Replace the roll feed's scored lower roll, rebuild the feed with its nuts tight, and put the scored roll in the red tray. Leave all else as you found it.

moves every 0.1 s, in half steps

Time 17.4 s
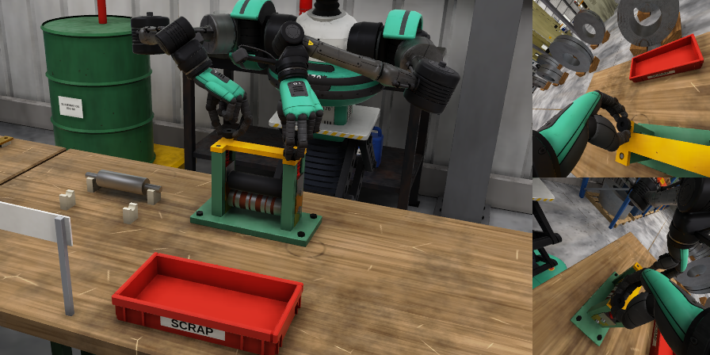C524 R484614566500600500600500492021t518530624i524567625m505565625r490543556l478542551e433581642 L516613539500600500471500596021t515471624i524435625m506434625r490457555l478458550e589589576

hold
R499500503
hold
R503500501503508501500t499512497i499493498m501494498 L501498497500508500500t501487496i499506498m500506498e509492499
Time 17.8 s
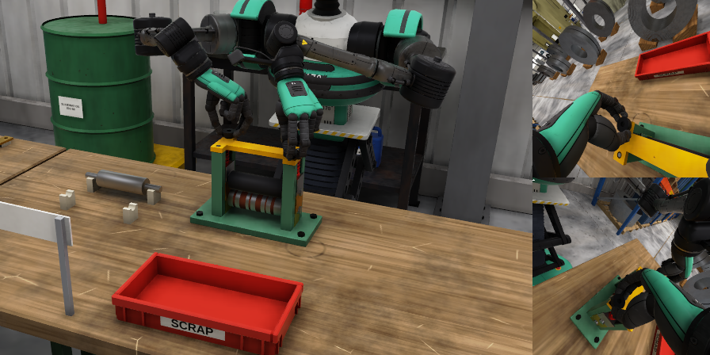C524 R484614566500600499600500498021t517530624i524566625m505565625r490543556l478542551e434581641 L516613539501600500466501594021t515471624i524435625m506435625r490457555l478458550e588588576

R507498496503522501500t501500500i500499500m500499500 L499498491500522500500t499500500i500500501m500500501e525482498
R512498492500530500500t500499500i500501500m500501500 L497498485501532502500t500501500i500499500m500499500e532482498
R514498489500534500500t500500499i500502500m499502500 L496498483501536502500i500497500m500498500
R514500489500534500500t500501499i500503500m500503500 L496500483501536502500t501498499i500496499m500497499
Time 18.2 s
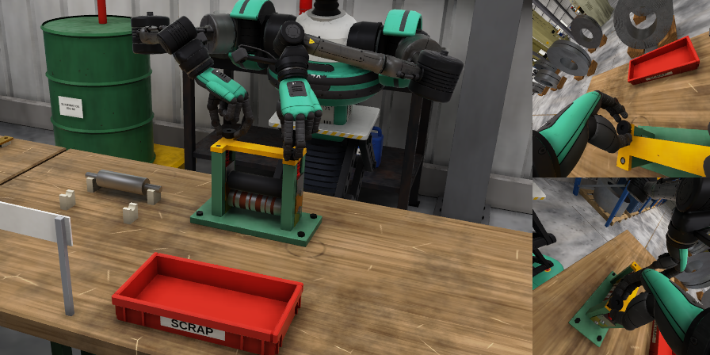C524 R486614565500600500598500479028t517524625i525567625m505566625r490543556l478542551e432581643 L515613537501600500484501599029t514478625i524435625m506434625r490457555l478458550e593585576

R516500487500534500500t500502499i500504500m500504500 L496500483501536502500t501497499i500496500m500496500
R517500482502534499500t499498499i500509500m500508500r500499502l500499503 L491500479501536502500t501501499i500491500m500491500r500502504l500501503
R519500471502534499500t498497499i499508500m501509500r500498506 L483500473501536502500t501501499i500491501m500491501
R522500467500534500500m501507500r500499505l501498506 L479500468501536502500r500502507l501502506
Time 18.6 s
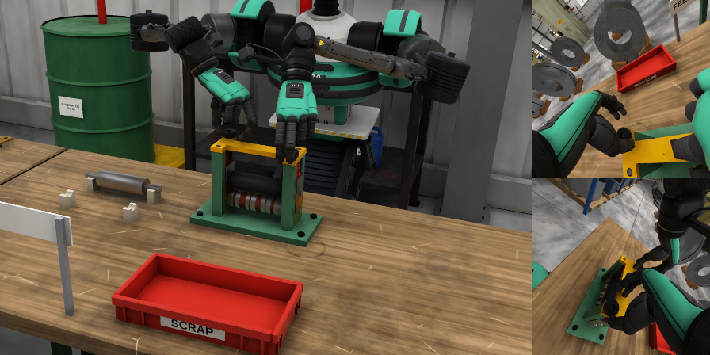C524 R488614561500600500589500455048t515512624i524575625m505574625r490542558l478541553e431580644 L513613534501600500509500600049t516489625i524426625m506425625r490458558l478459553e596586576

R528500473500534500500t499505500l501499503 L484500465499536503500t500494499r500500504l501501503
R529498486500536500500t501508500r500500502 L498500471499536503500t497490499m501499500r500500504l501502503
R529498500500536500500t504510500r500500502l500500502e497478509 L512500478499536503500t494489499r500500502l501501503
R522498512500534500500t506508500r500500502 L521498489498538501500t491490499i499500500r500500502
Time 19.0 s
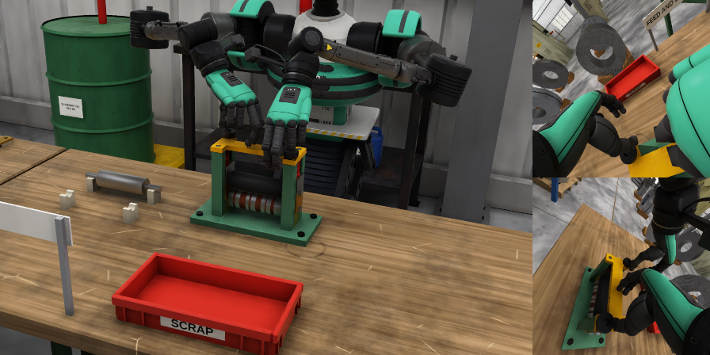C524 R491614557500600500575500434049t506513623i524577625m506577625r490541563l478540556e431577644 L510613528500600500534500594045t523483624i524423626m506423625r490459564l479461557e598587576

R514498522502534499500t511508501r500500502 L528500503500538500500t489495500r500500502
R504496528502536499500t517505501r500500502l500500502 L525500520501538502500t491501500l500500501
R488498529502538499500t519497502 L514498534499538503500t494505501r500501501
R469500522500538500500t512490502r500499501 L499494539499536503500t498507501r500501501
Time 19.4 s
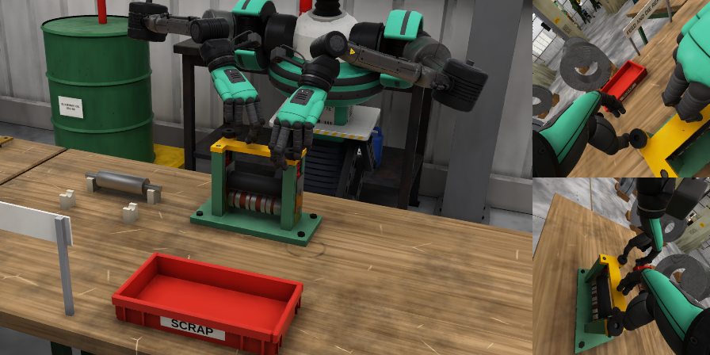C524 R492614561500600500556500417033t519529622i524577625m506577625r490541565l478540559e428574650 L516613530500600500557500582040t510477623i523423625m507422625r490459565l479461559e606589577

R458502508500536500500t505487502r500499501 L483496537500536500500t500506501
R459502491503536501500t499486502l501499501e498482511 L472500530500536500500t504506501
R463502479503536501500t493487502 L464500521501534502500t507504501
R471502469501534502500t489490501 L459500510501534502500t510499501
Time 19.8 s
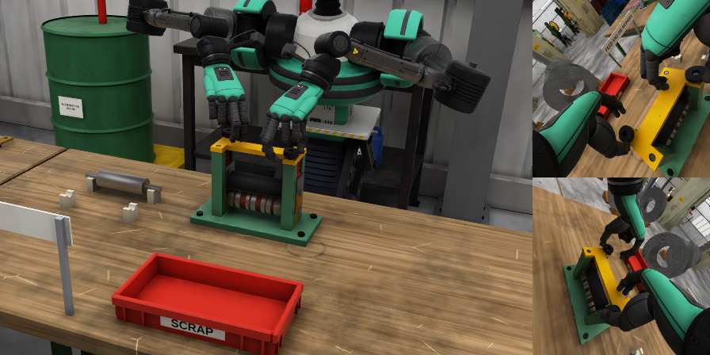C524 R486613560501600500533500406049t533513624i524577625m506577625r490540566l479539560e427571653 L512613537500600500576500565053t506491624i523423625m507422625r490460566l479461559e606590577

R479504464500534500500t483497501 L459500495501534502500t511494501
R490506466500534500500t484506501 L465502482500534500500t509488500
R500506471498536501500t484516501 L478502474500534500500t503485500
R509506480499536503500t484524500 L497502473501534502500t498486499
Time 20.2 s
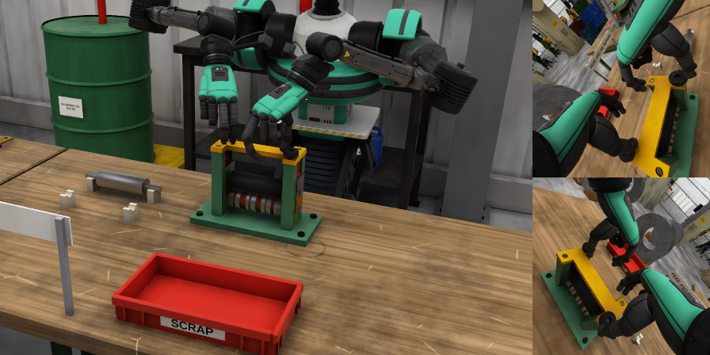C524 R485613557501600501508500400069t525493623i524577625m506577625r490540566l479539560e430568648 L505612536501600500590499544048t523486625i523423625m507422625r490460566l479461559e600591577

R512508492499534503500t484531499 L514502477501534502500t495491499
R507508503498534501500t487535498 L524504485500536500500t493496499
R499512517498534501500t492532497e504486502 L529504498500536500500t491503500
R488512522498534501500t498532496e499484510 L529504512502534499500t491510502
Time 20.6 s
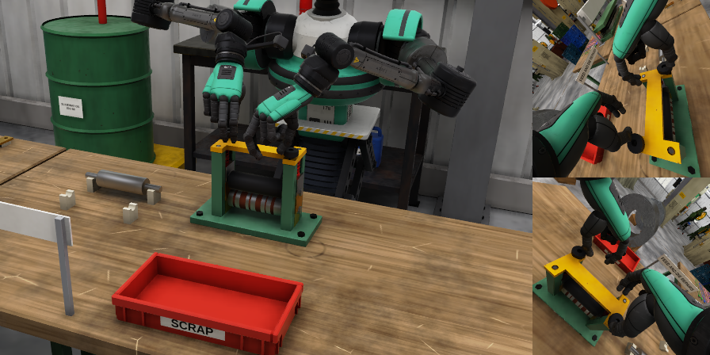C524 R487612559501600501483501401054t509508624i524577625m506577625r490540566l479539560e433565647 L508612535500600499598500519028t519466621i523423625m507422625r490460566l479461559e600592577

R475512521498534501500t501529496 L527502523502534499500t492518503
R466512514499536503500t501525496 L518502529502534499500t494527505
R460512504499536503500t501521497 L506500532502534499500t499535506e498498501
R462512493499534503500t502519497 L498500530502534499500t502541506
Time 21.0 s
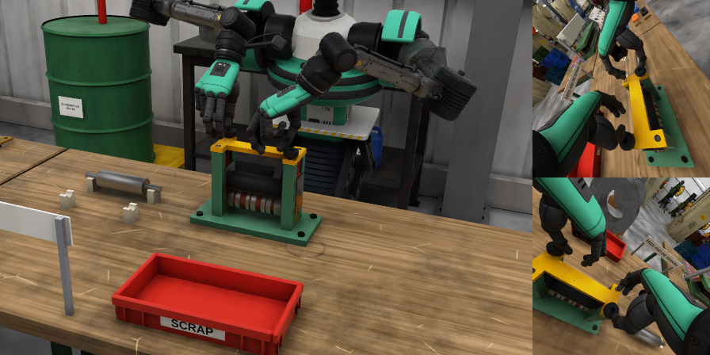C524 R481612563501600501459501409042t509521623i524577625m506577625r490540566l479539560e432563648 L509612542500600500600500494024t511462620i523423625m507422625r490460566l479461559e600593577

R466512481499534503500t504517498 L490504518502534499500t503542503
R479506475498536501500t504498501 L485510503502534499500t503538500
R493500474498536501500t503484503 L485510491500534500500t500530498
R506500480501534502500t502482503 L489502483500534500500t496517498
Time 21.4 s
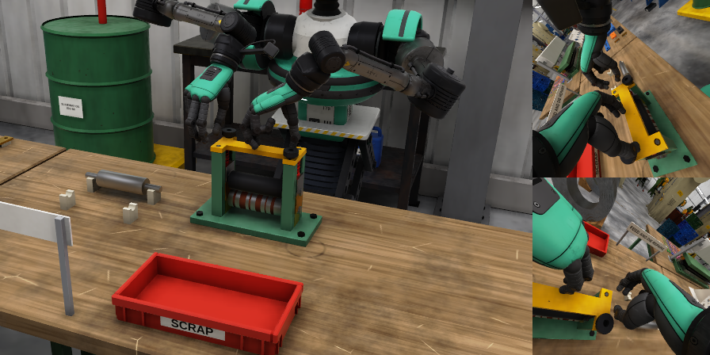C524 R476613558501600500437500423032t514530622i524577625m506577625r490540566l479539560e436562644 L506612545501600500595499469062t525499624i523423625m507422625r490460566l479461559e593593576

R515500490501534502500t501486502 L499500477500534500500t489506499
R519502500500534500500 L510502475500536500500t487499500e462478503
R522504512500534500500t501491501 L519504478501536502500t481490501e472476501
R525502524502534499500t501487502 L525504484501536502500t485484501
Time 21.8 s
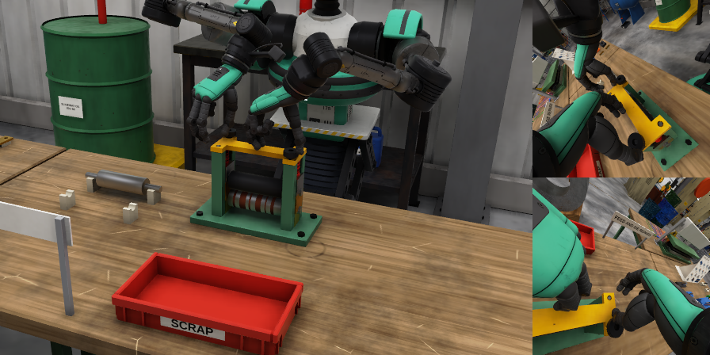C524 R479613558500600499419500441034t516528623i524577625m506577625r490540566l479539560e442561638 L508612541501600500585499447068t519506623i523423625m507422625r490460566l479461559e585588577

R530502535502532499500t500483502 L534500490499536503500t488482500
R529498541503532501500t496482502e520490487 L544494498499536503500t499485501
R522492538503534501500t494485500e522482490 L548488507500536500500t504490501
R513490525500526500500t497497500e518480495 L536488508500528500500
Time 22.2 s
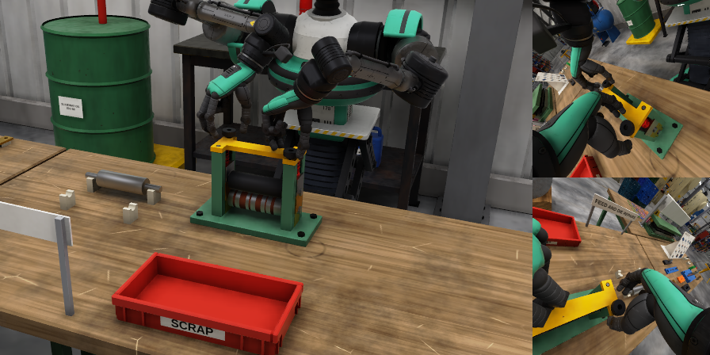C524 R484613565500600500407500463052t516510625i524577625m506577625r490540566l479539560e447559635 L516612540500600500568500427049t512486624i523423625m507422625r490460566l479461559e583586577

R504496509500512500500t499505500e511488498 L517496504t503497500
Rt500507500
Rt500506500
hold
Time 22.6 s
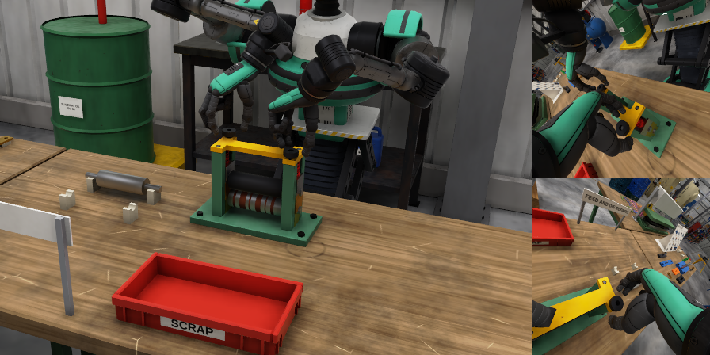C524 R484612566500600500405500468047t515515625i524577625m506577625r490540566l479539560e448557635 L518611540500600500564500423046t514483624i523423625m507422625r490460566l479461559e584586577

L501498502
hold
L501498502
L501498502
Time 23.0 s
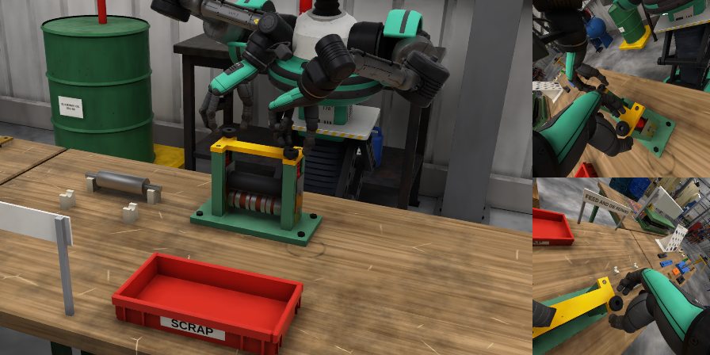C524 R484612566500600500405500468046t515516625i524577625m506577625r490540566l479539560e448557635 L518611540500600500564500423046t514483624i523423625m507422625r490460566l479461559e584586577

hold
hold
hold
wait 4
R487504499 L466504496
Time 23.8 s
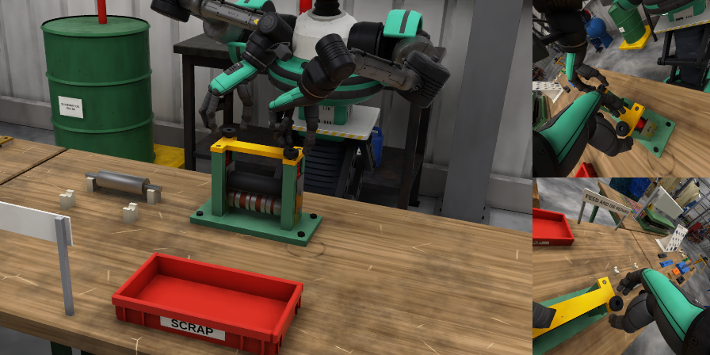C524 R484612566500600500405500468046t515516625i524577625m506577625r490540566l479539560e448557635 L518611540500600500564500423046t515483624i523423625m507422625r490460566l479461559e584586577

R473510496 L430510488
R467510500 L431512497499500498500
R468504509 L472506516
R470502510501502502500 L514502522
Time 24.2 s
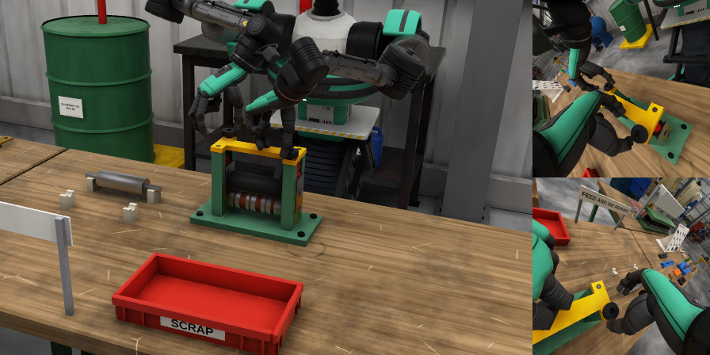C524 R478614567501600500405501468055t515507625i524577625m506577625r490540566l479539560e444558637 L508613541501600500564499423046t513484624i523423625m507422625r490460566l479461559e572584579

R471500502t500511499 L531500511500500500500
R470500491t502513499 L532500505t506500501
R473500480t504514499 L528498513t512500502
R487498473t508513499 L520498523t515497501
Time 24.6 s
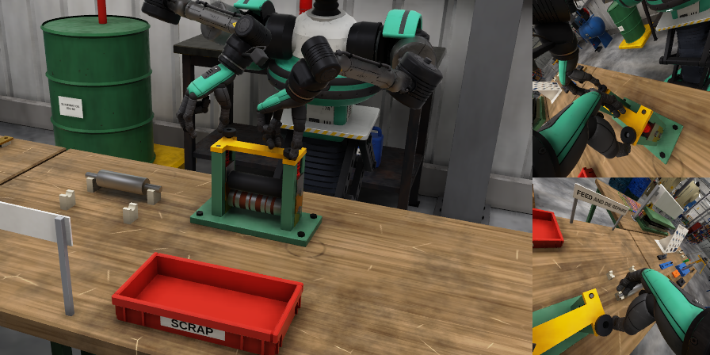C524 R472614564500600501405500468044t510518623i524577625m506577625r490540566l479539560e442559639 L513613543501600499563499423055t507493624i523423625m507422625r490460566l479461559e581587577

R506496472t508507500 L509500532t515491501
R518498479e522496483 L496500534t512487500e521508499
R524498489t503497501 L481498529t505486499
R526500500t501494501 L472498516t500490499
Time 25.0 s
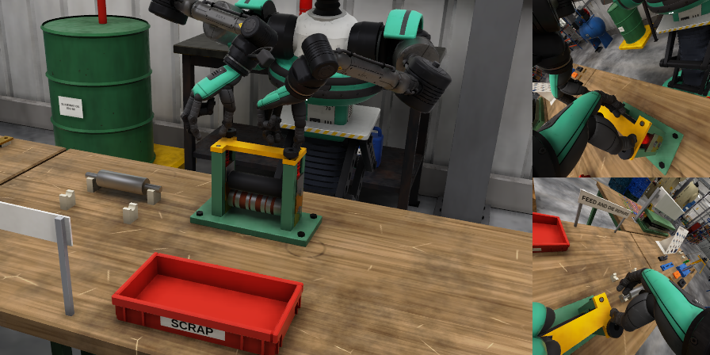C524 R476613560500600500405500469036t518526623i524577625m506577625r490540566l479539560e446559635 L512613549501600500563499423043t522481624i523423625m507422625r490460566l479461559e585589577

R527502509t500492501 L469500501t496497500
R526502519t498489502 L477498486t494503500
R518502529t494486502 L489498479t494505500
R504500533t490484502 L503498475t494507500
